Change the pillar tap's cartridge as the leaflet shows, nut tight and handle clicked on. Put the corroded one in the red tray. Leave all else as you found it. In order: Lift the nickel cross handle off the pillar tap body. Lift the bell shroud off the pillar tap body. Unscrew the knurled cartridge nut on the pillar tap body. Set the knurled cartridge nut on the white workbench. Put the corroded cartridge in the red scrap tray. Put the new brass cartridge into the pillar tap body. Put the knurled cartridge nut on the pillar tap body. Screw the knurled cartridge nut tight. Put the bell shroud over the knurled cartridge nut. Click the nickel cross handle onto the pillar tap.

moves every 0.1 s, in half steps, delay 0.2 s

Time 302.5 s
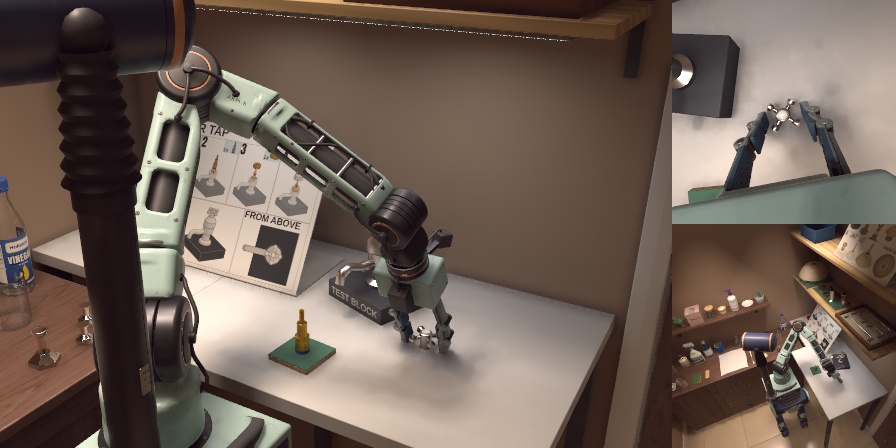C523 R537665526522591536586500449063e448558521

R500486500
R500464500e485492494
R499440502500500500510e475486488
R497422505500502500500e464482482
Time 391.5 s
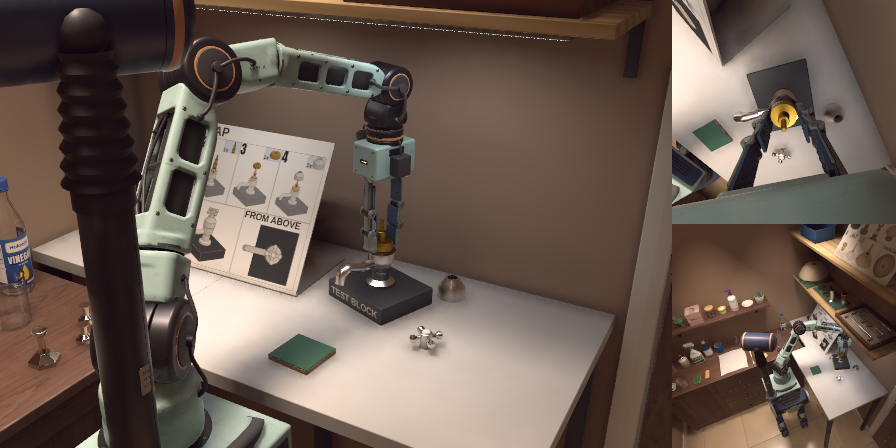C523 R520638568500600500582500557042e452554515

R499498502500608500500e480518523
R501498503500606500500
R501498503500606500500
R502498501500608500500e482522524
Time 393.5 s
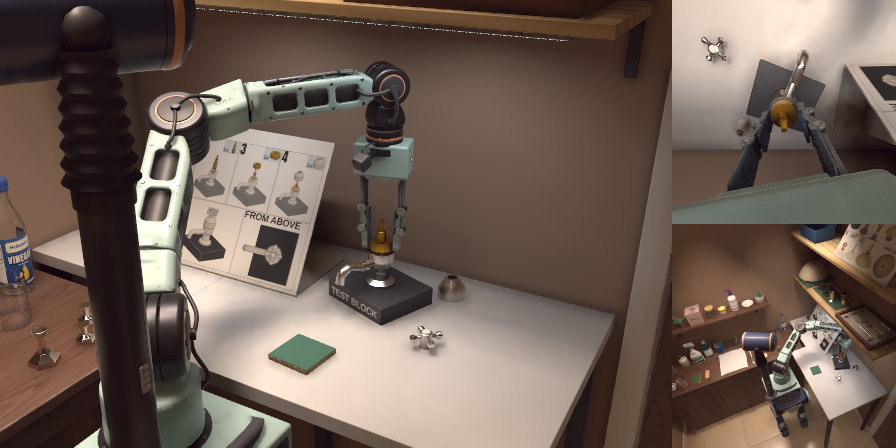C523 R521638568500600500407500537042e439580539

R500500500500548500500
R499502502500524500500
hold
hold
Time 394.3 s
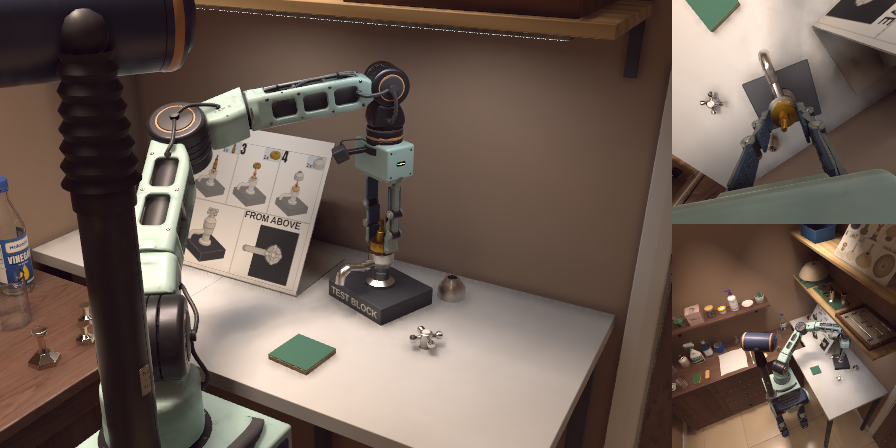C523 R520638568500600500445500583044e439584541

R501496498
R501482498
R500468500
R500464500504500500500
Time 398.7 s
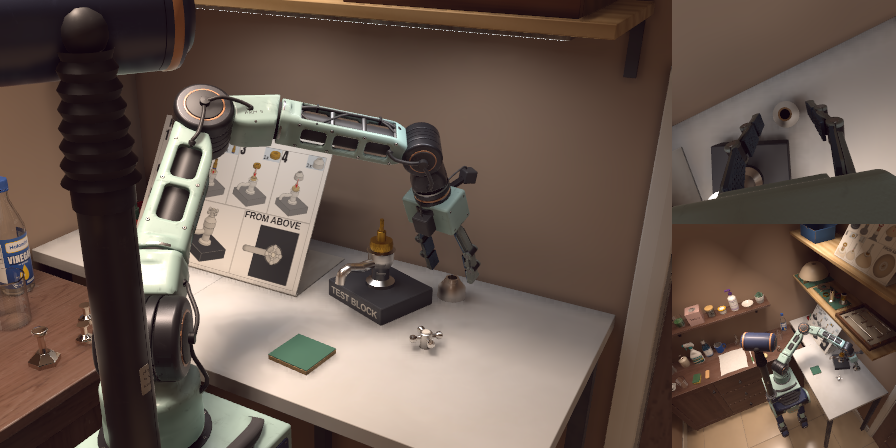C523 R553654570527591532575500434075e449576536

R500534500
R500542500
R500538500
R499528502
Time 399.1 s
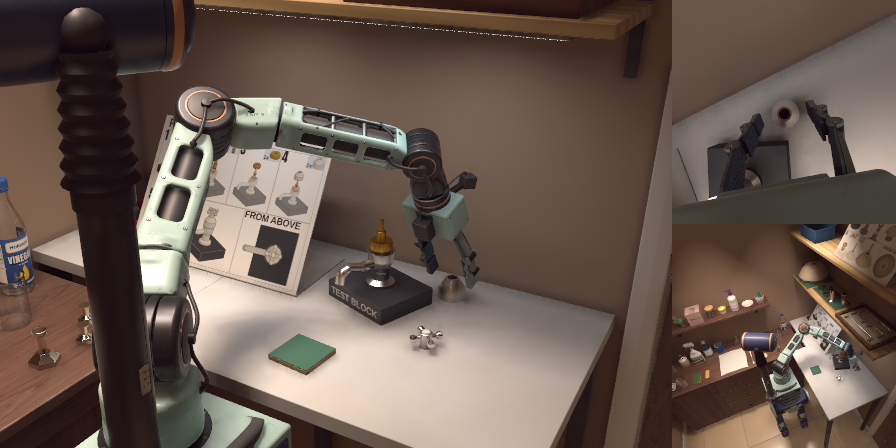C523 R553658570527591532575501434075e449577536

R500518500
hold
hold
hold
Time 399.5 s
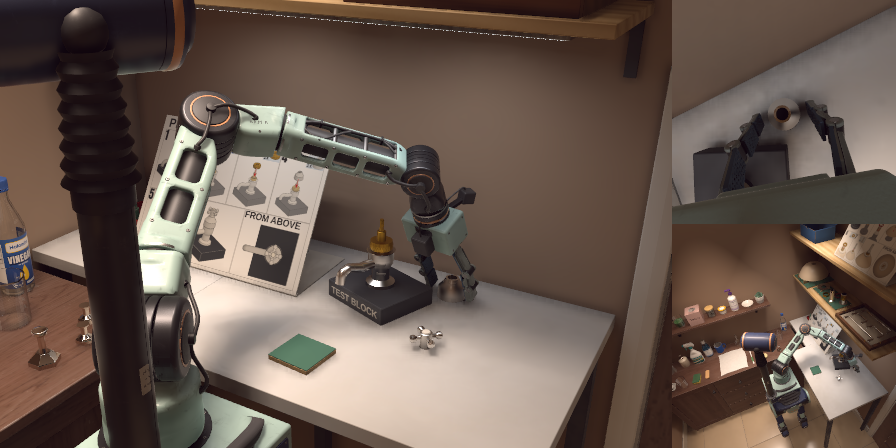C523 R553664570527591531575500434075e450579537

R500500500500500500460
R500500500500500500460
R500500500500500500460
R500500500500500500460
R500500500500500500460
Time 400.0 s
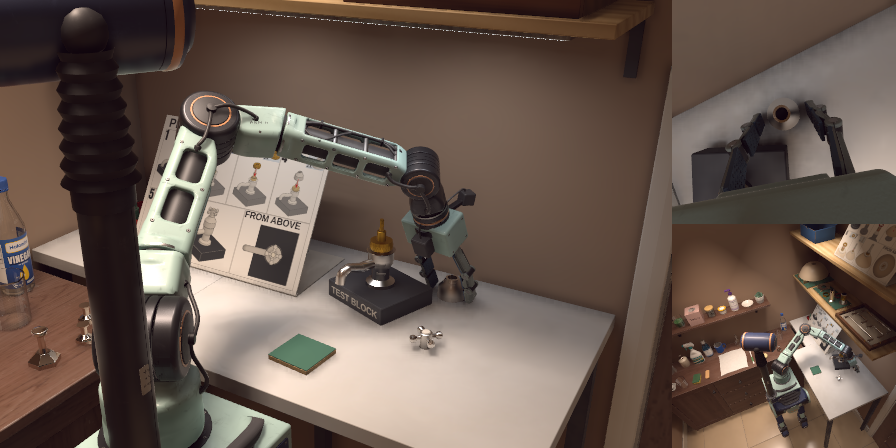C523 R553664570527591532575500434069e450579537

R500500500500500500490
R500500500500500500490
R500500500500500500490
hold
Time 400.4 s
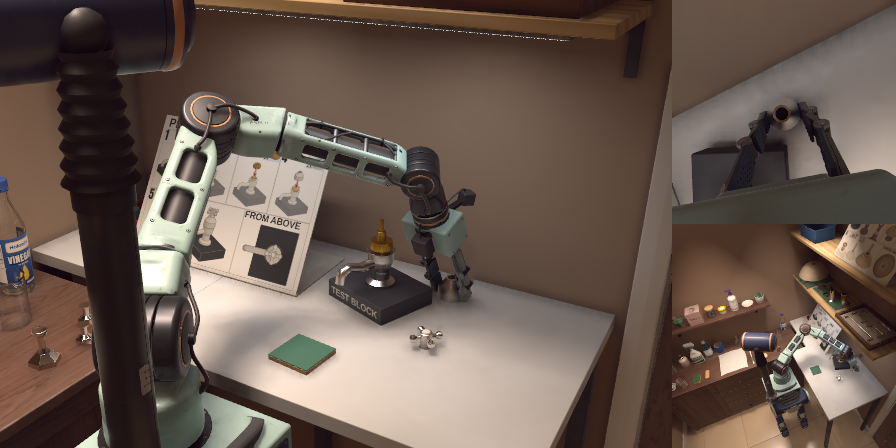C523 R553664570527591532575500434051e450579537

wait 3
R500476500e492496498
R498446499e488486493
R495420497500498500500e486470483
R491404492500496500500e486460476
R483398486500496500500e480456470
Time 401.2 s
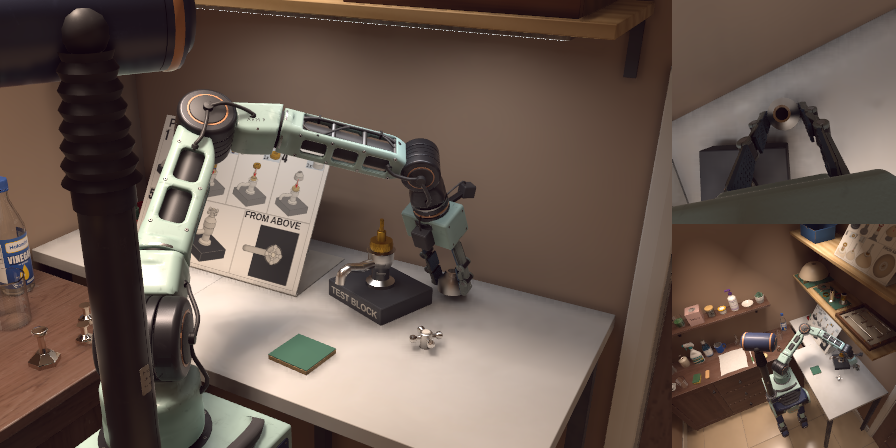C523 R553659570527591532575500434051e449577537

R473398478500496500500e473454467
R459404470500496500500e462454465
R446414465500496500500e450454463
R428434473499496502500e436462462
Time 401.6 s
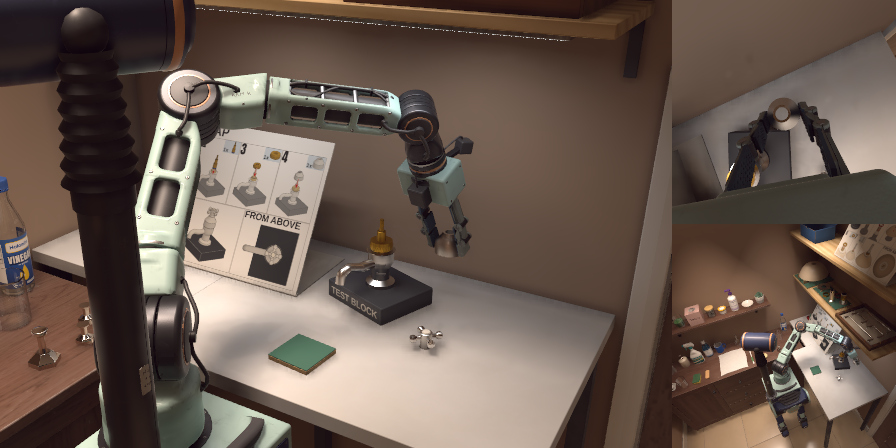C523 R549637567527591532577500436051e444568530

R414450486499494502500e424472464
R412474506e422488475
R419492521e430500486
R437502527497498501500e448506494
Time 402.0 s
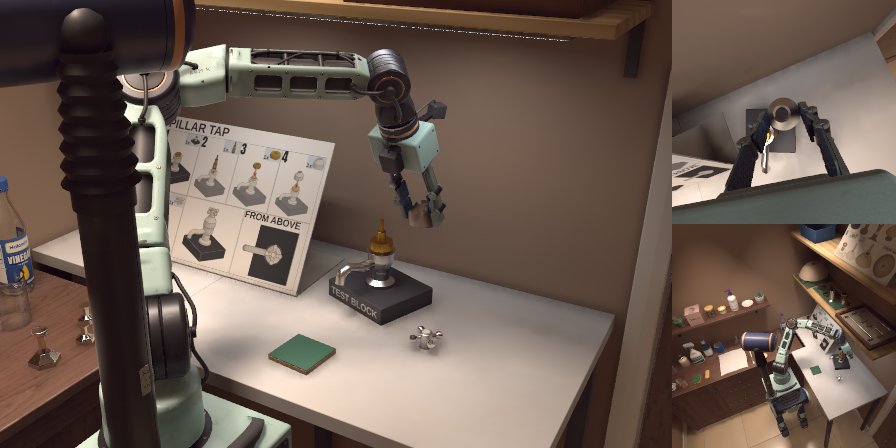C523 R535621562526590534579500439051e430559522

R455506523e465508497
R477504512e485504498
Re496500500
hold
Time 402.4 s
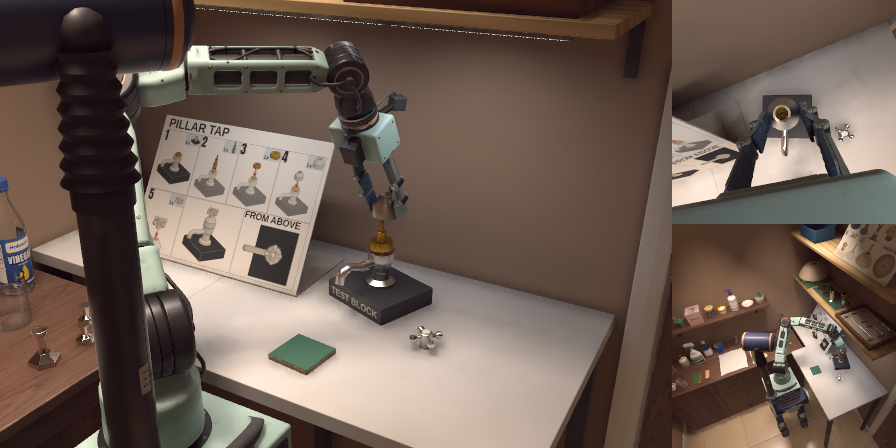C523 R520621566526591533580499440051e418560520

hold
R500518500
R498538499
R500548500e497510510
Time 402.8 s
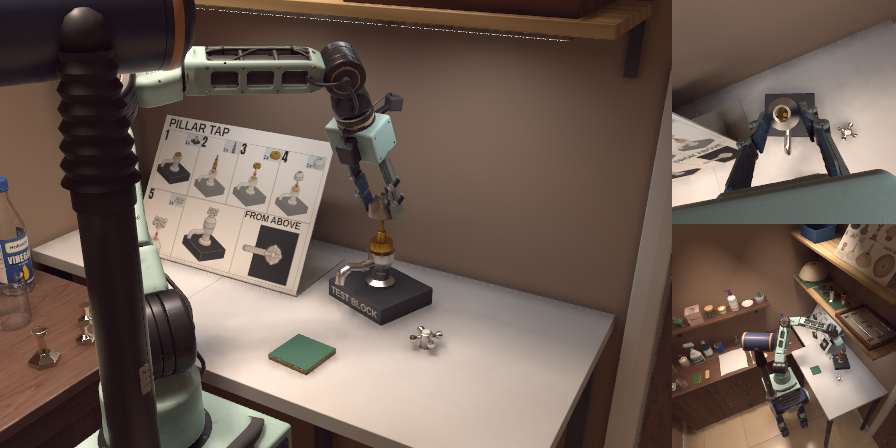C523 R519621566525591533580500440051e417560520

R498550499e498512512
R500548500e499512511
R500542500e500510509
R500532500e501506507
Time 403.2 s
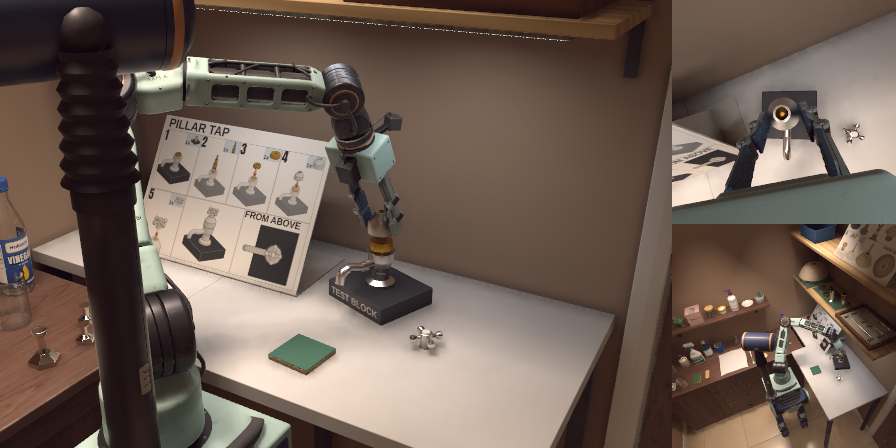C523 R519631566525591533580500440051e417562521

R500522500e502504505
R498512499e501502503
Re500502500
hold
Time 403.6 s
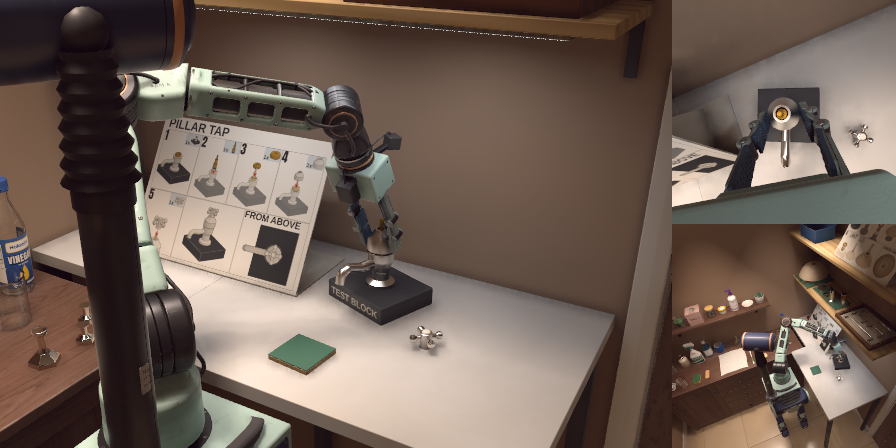C523 R519638566525591533580500440051e417563523

hold
R500504500500498500524
hold
hold
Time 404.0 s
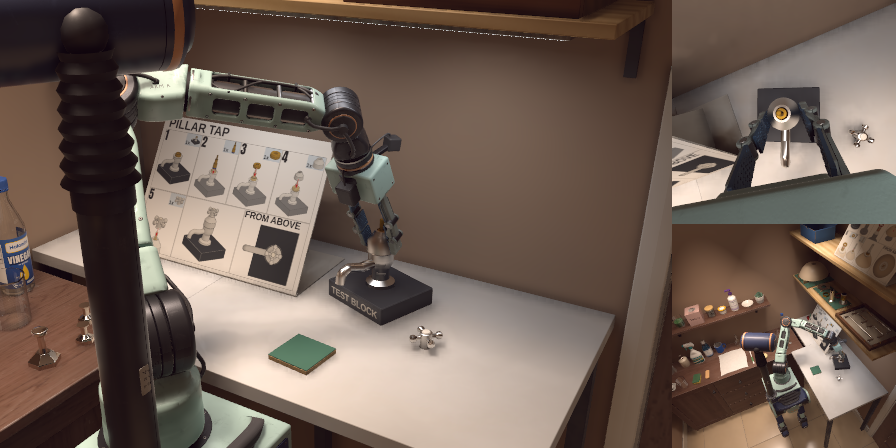C523 R519638566525591534580500440051e417564523

hold
hold
hold
R499496502
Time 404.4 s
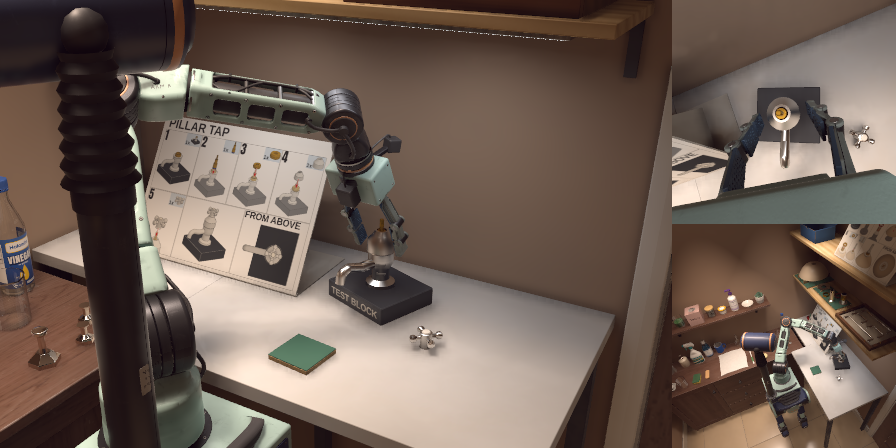C523 R519639566525591534580500440075e417563523

R500478500
R500456500
R498438499e499490490
R501432498500500500490e501488489
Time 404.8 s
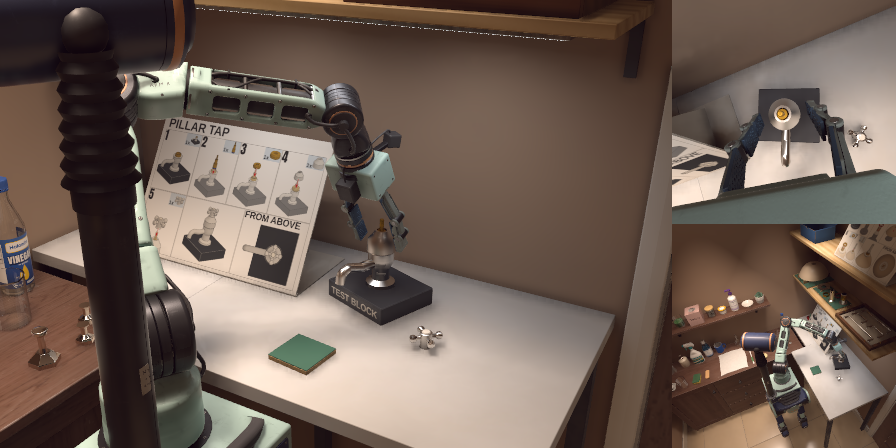C523 R519635566525591534580500440075e417563522

R506448485499498502500e510484487
R514468467e513482484
R525490443500496500500e520478481
R532512426500496500500e525476480
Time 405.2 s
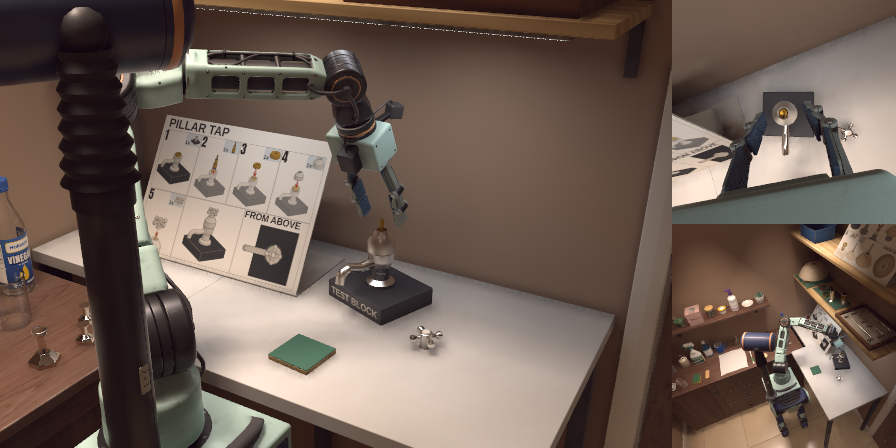C523 R520623564525591534581500441065e418560520

R536530419500496500500e532476479
R535544417500494500500e536476481
R532554422500494500500e541480484
R529564427500496500500e544484488
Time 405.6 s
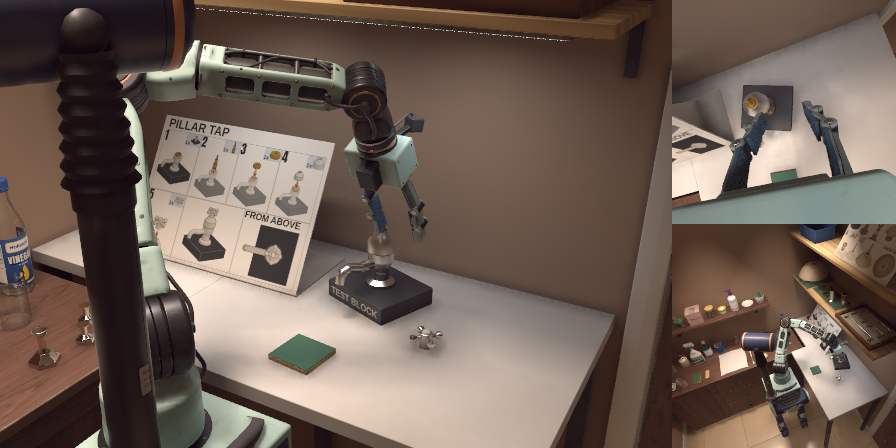C523 R527626548523591535583500444065e423555515

R526572437498496499500e546488491
R522576444498496499500e550492496
R518574455e549500502
R513568468498498499500e543504506
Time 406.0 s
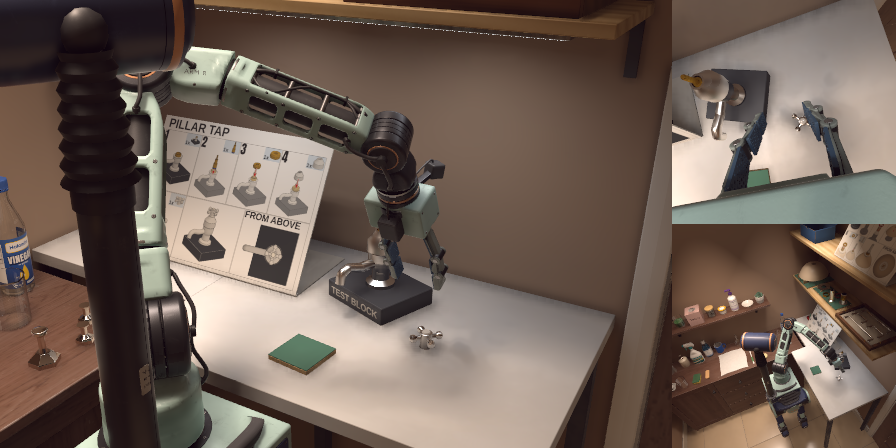C523 R534641533522591536585501447065e434551512

R509554480e533506507
R505538487e523508508
R501520494
hold
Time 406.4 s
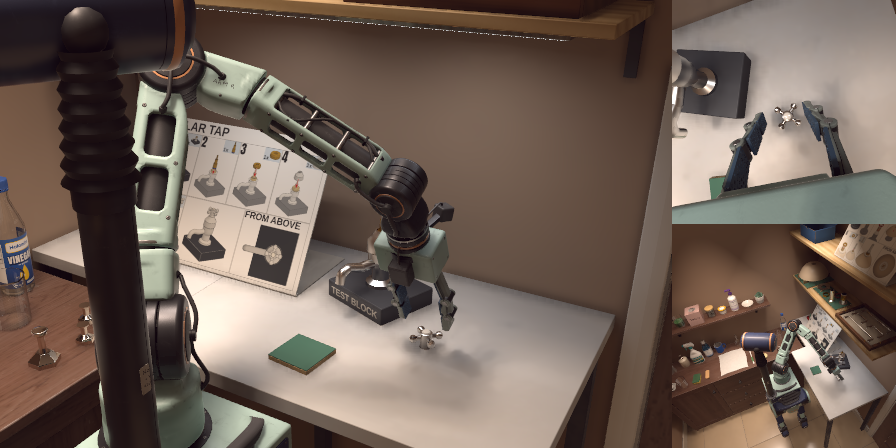C523 R537655527521591536586500449065e444551512

hold
hold
R500520500
R500538500
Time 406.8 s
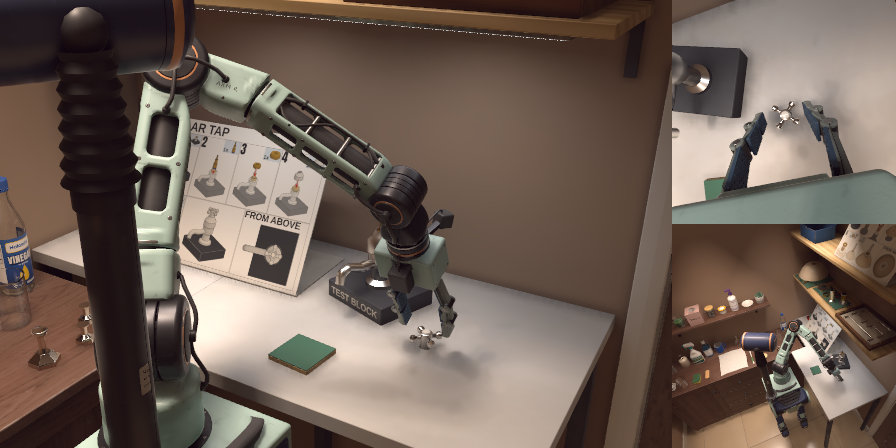C523 R536656526522591536586500448065e445552513

R500536500
R500524500
R500512500
hold
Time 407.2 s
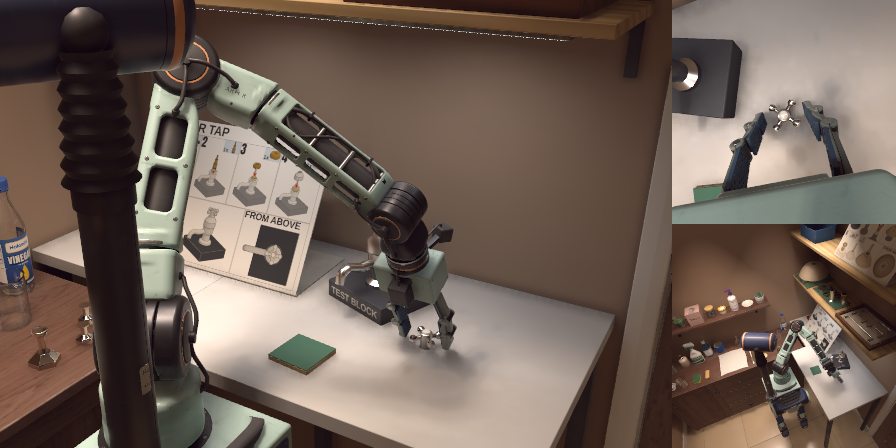C523 R536663526522591536586500448065e448553515

hold
R500500500500500500460
R500500500500500500460
R500500500500500500460
R500500500500500500460
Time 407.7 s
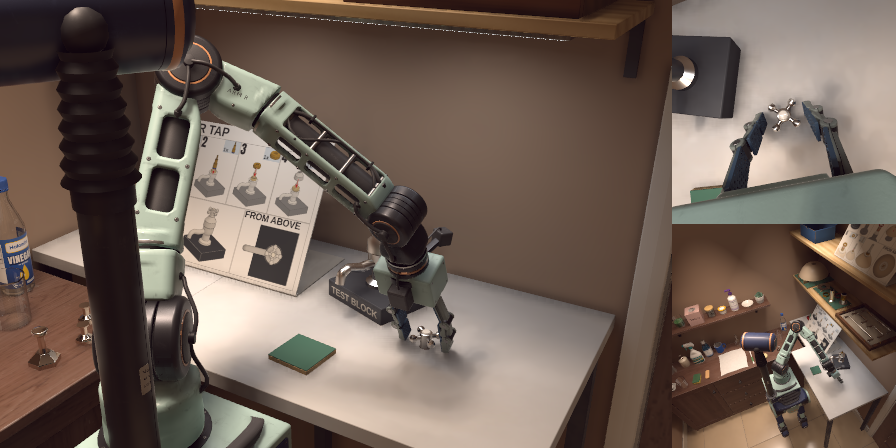C523 R536664526522591536586500448062e449553515

R500500500500500500490
R500500500500500500490
R500500500500500500490
hold
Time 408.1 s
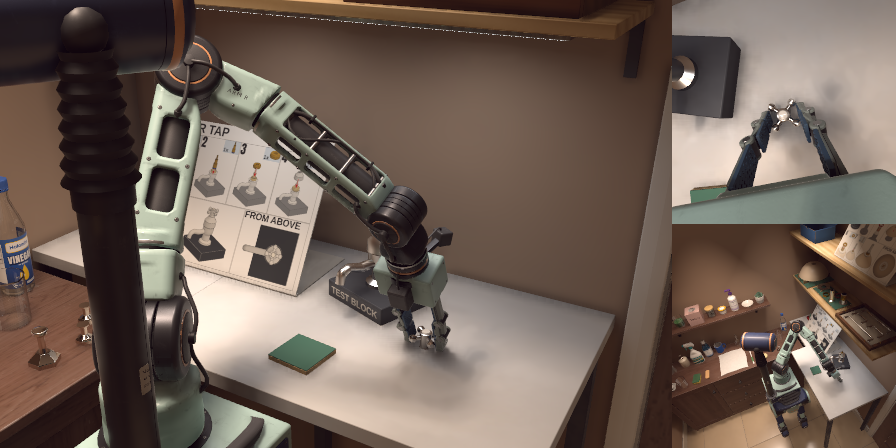C523 R536664526522591536586500448044e449553515

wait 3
R500478500500498500500
R500452500500496500500e480488487
R498430503500492500500e474484481
R497414510499488502500e472480473
R493406517499484502500e472480473
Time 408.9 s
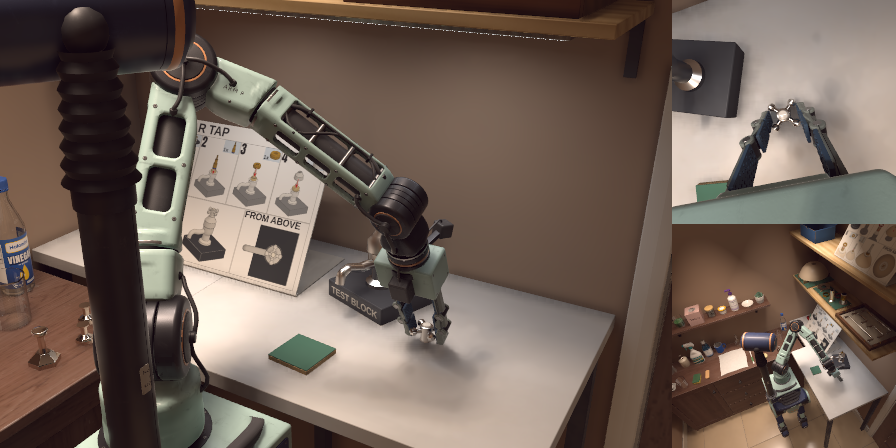C523 R536659526521591536586500450044e446552514

R490406526500482500500e474484476
R484412541500480500500e478488481
R480418553500478500500e483492486
R476430567502478501500
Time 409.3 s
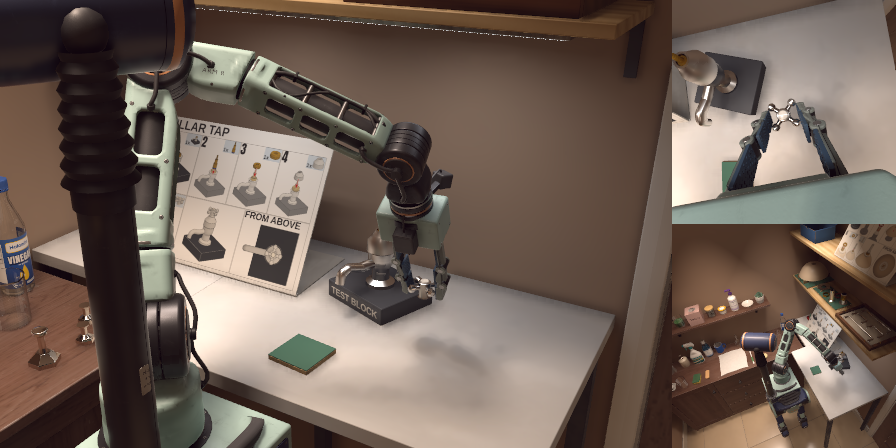C523 R535639530517591538591500459044e440548508

R473446577502480501500
R468462585502480501500
R465474591502480501500e491510516
R469488584503484499500
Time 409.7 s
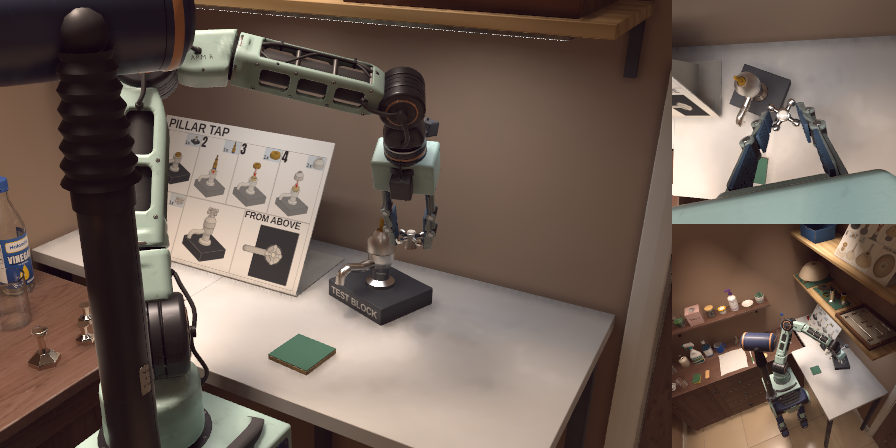C523 R530624544511591539597500474044e436547506

R472498574503488499500
R480502553503492499500
R486502538
R493502521502498501500
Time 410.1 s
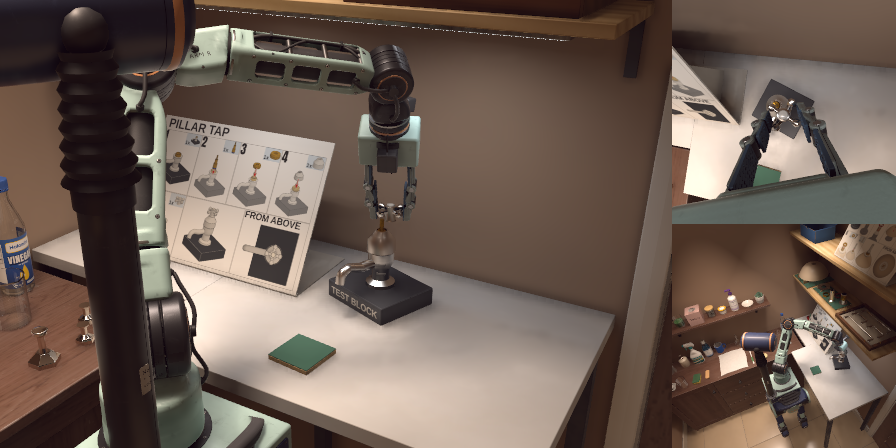C523 R523620562506591541599500486044e434549510

hold
hold
hold
R499510497
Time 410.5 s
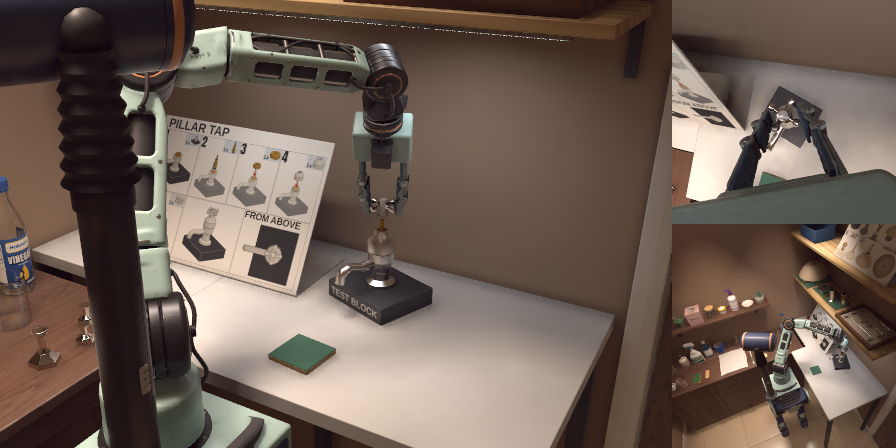C523 R521621567505591541599500489044e434550511

R499520497
R498522499e497506510
R498518499
R500510500
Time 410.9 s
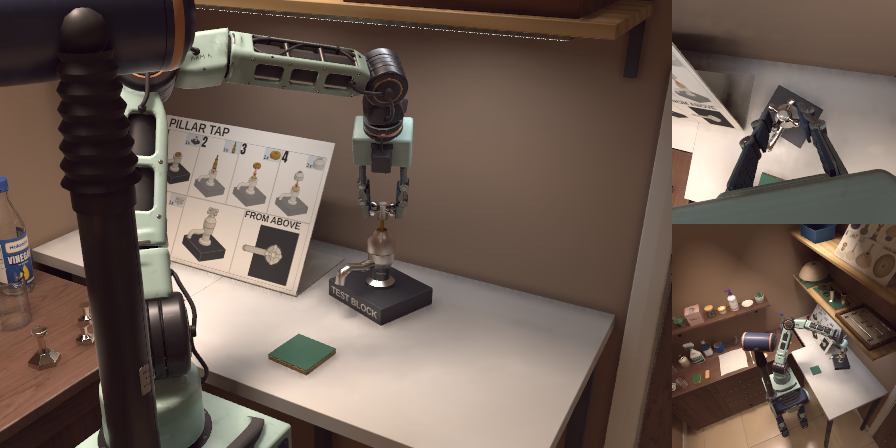C523 R520623567505591542599500489044e434550511

hold
hold
hold
R500508500
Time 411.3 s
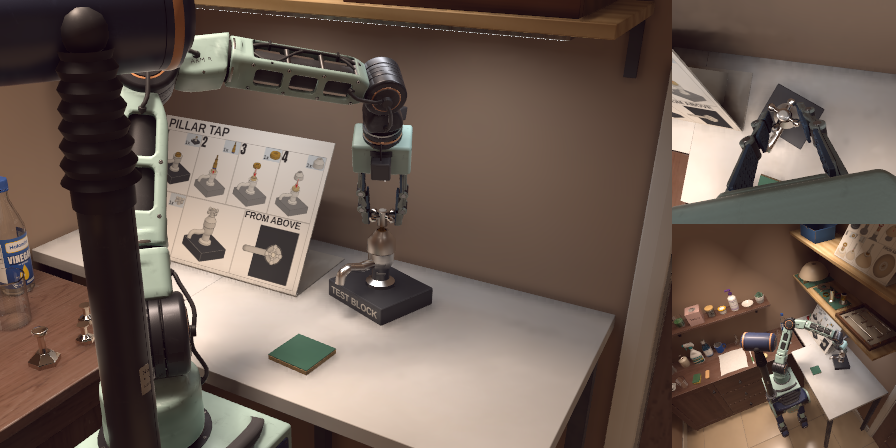C523 R520626567505591542599500489044e434551512

R500518500
R500522500
R500520500
R500526500
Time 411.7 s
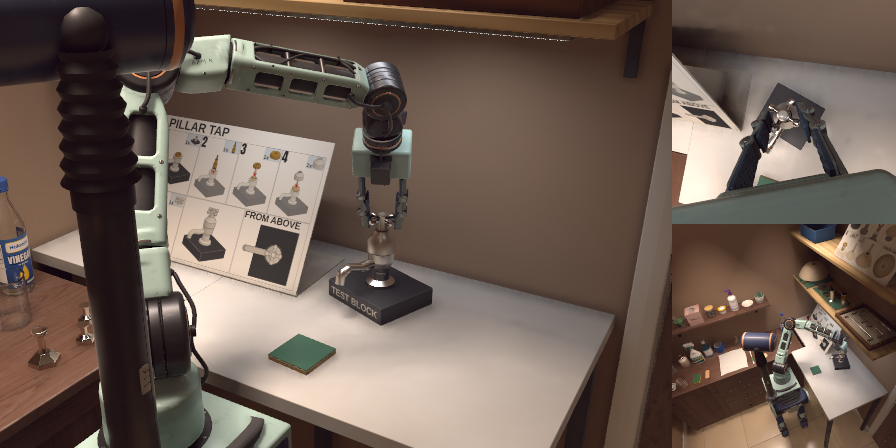C523 R520628567505591542599500489044e434551513

R501526503
R501526503
hold
hold
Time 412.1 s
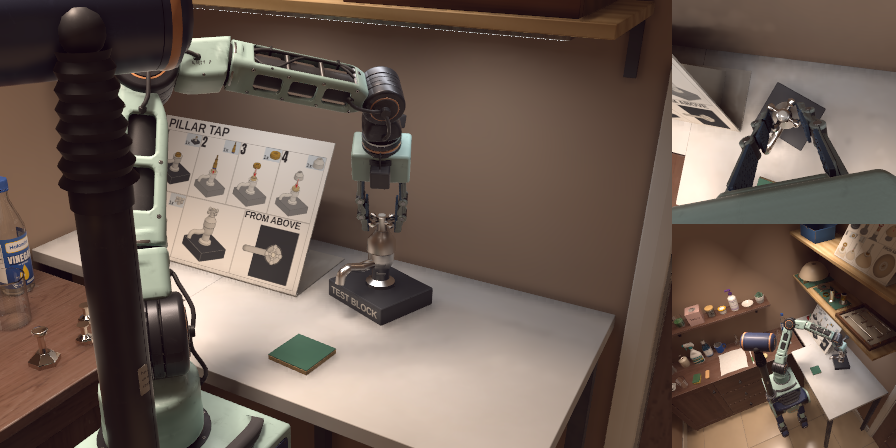C523 R520629566505591542599500489044e434551513

hold
R502512501
R502506501
R502498501
R502492501
hold
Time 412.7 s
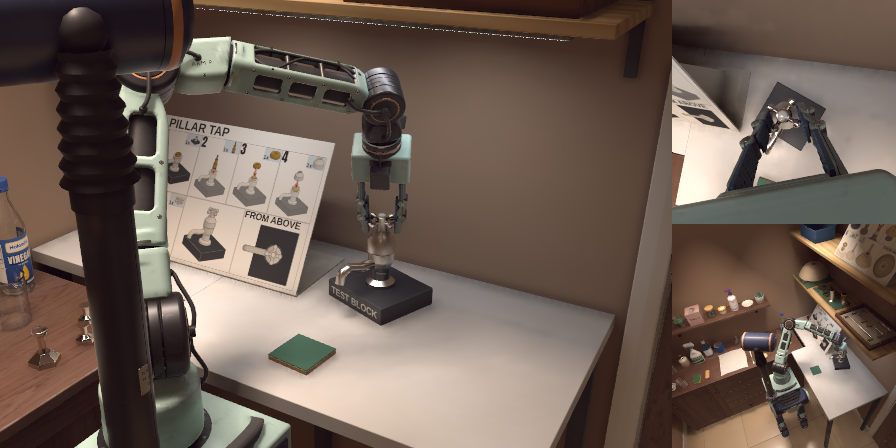C523 R520630567505591542599500489044e434551513

hold
R501492498501500498524
hold
R501494498500500500500
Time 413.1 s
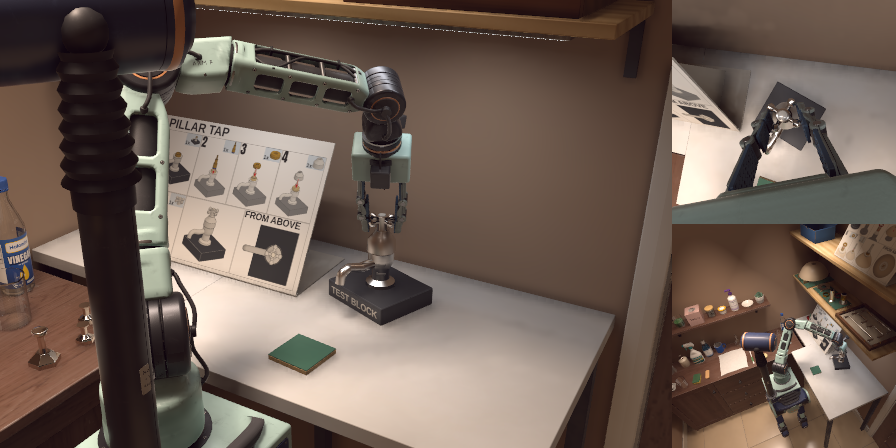C523 R520629567504591541599500489044e434551513

hold
hold
hold
R498490495500500500522e497502501
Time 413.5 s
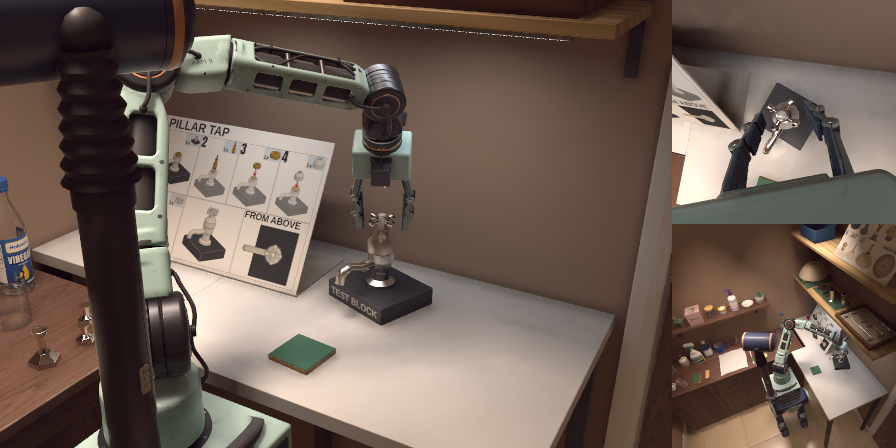C523 R520628567505591542599500489068e434551512

R497472485
R494464462
R492466436
R490476419e485474453
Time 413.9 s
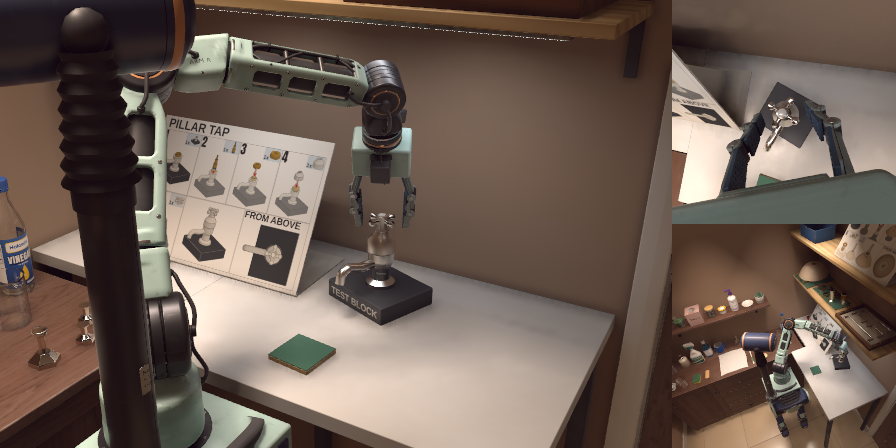C523 R520626565505591542599500489076e433550511

R490486419e484480459
R490496432e488484468
R492500449e493490480
R495500468
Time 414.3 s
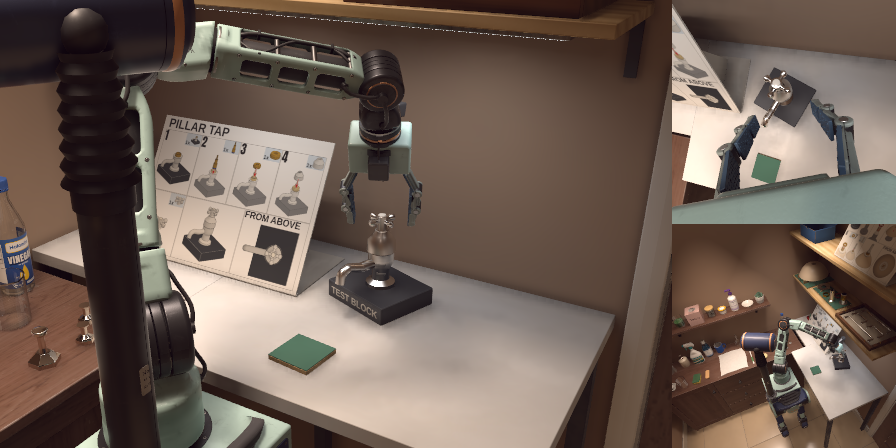C523 R519620549505591542599499489090e430545501

R499500486
hold
hold
hold
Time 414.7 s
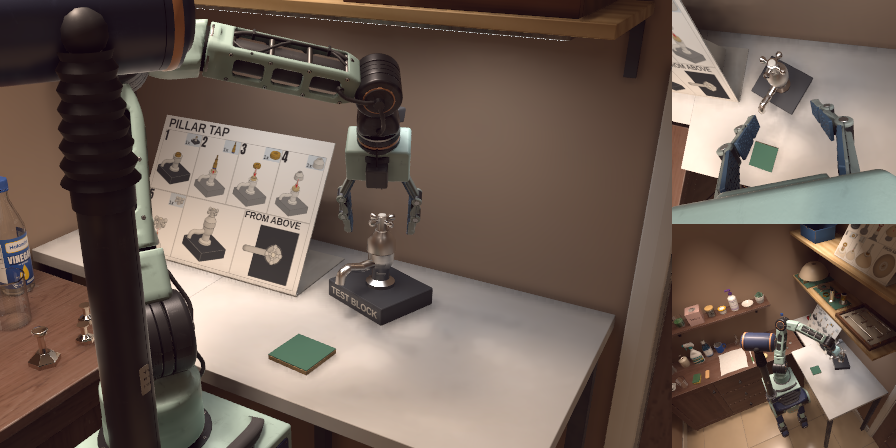C523 R518620542505591542599500489090e429543498

hold
hold
hold
hold
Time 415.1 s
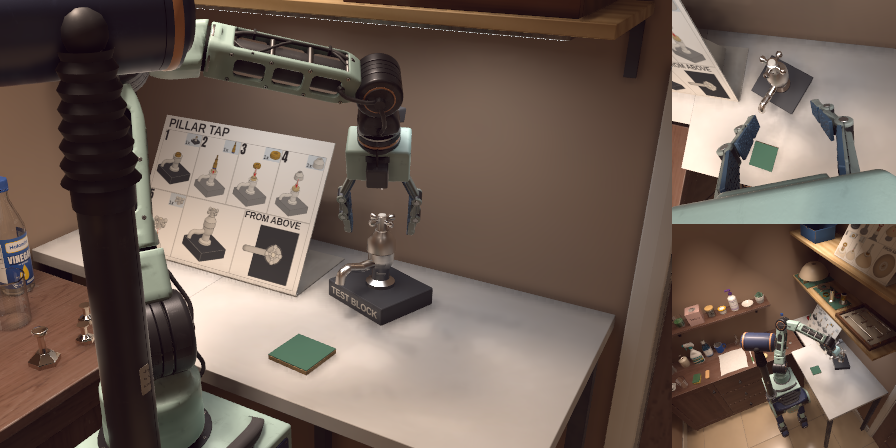C523 R518620542505591542599500489090e429543498

hold
hold
hold
hold
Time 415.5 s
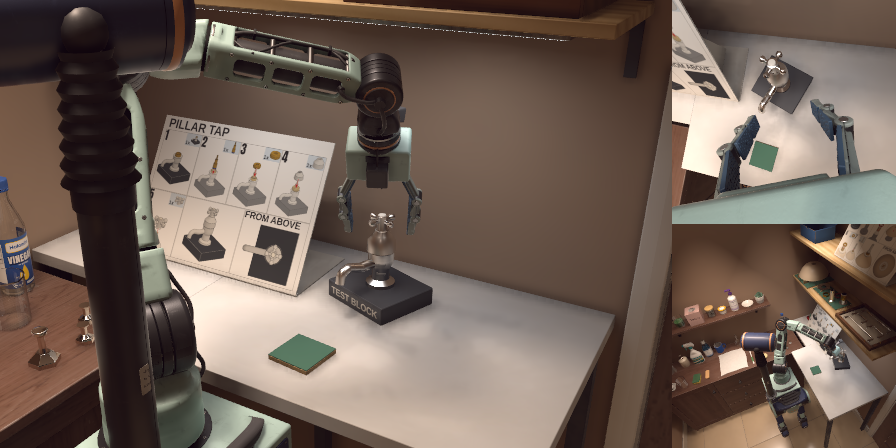C523 R518620542505591542599500489090e429543498

done
